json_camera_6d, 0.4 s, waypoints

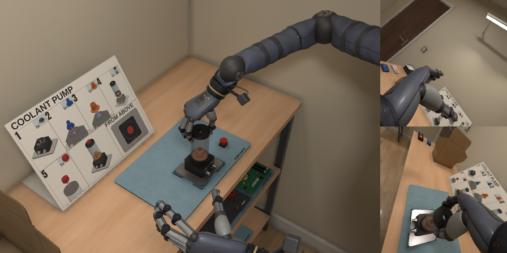R 27 23 1229, 0 74 68, -92 27 -29, 48, tips 14 11 124, 24 75 126, 5 74 125, -10 41 57, -22 41 52. L -1 141 781, -40 -70 59, 89 -14 44, 96, tips 15 12 123, 21 -106 124, 4 -106 125, -13 -107 122, -28 -104 102. Camera 1860, 0 -73 -68
{"right": {"position": [0.027, 0.023, 1.229], "rotation": [0.400, 0.621, -0.674, -0.917, 0.270, -0.295], "gripper": 0.048, "thumb": [0.014, 0.011, 0.124], "index": [0.024, 0.075, 0.126], "middle": [0.005, 0.074, 0.125], "ring": [-0.010, 0.041, 0.057], "little": [-0.022, 0.041, 0.052]}, "left": {"position": [-0.001, 0.141, 0.781], "rotation": [0.229, -0.700, -0.677, 0.886, -0.139, 0.443], "gripper": 0.096, "thumb": [0.015, 0.012, 0.123], "index": [0.021, -0.106, 0.124], "middle": [0.004, -0.106, 0.125], "ring": [-0.013, -0.107, 0.122], "little": [-0.028, -0.104, 0.102]}}

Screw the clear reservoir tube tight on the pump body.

{"right": {"position": [0.027, 0.023, 1.230], "rotation": [-0.267, 0.655, -0.707, -0.964, -0.182, 0.195], "gripper": 0.034, "thumb": [0.017, 0.033, 0.121], "index": [0.023, 0.062, 0.123], "middle": [0.005, 0.062, 0.122], "ring": [-0.011, 0.043, 0.056], "little": [-0.021, 0.041, 0.051]}, "left": {"position": [0.000, 0.141, 0.781], "rotation": [0.229, -0.700, -0.677, 0.885, -0.139, 0.443], "gripper": 0.096, "thumb": [0.015, 0.012, 0.123], "index": [0.021, -0.106, 0.124], "middle": [0.004, -0.106, 0.125], "ring": [-0.013, -0.107, 0.122], "little": [-0.028, -0.104, 0.102]}}
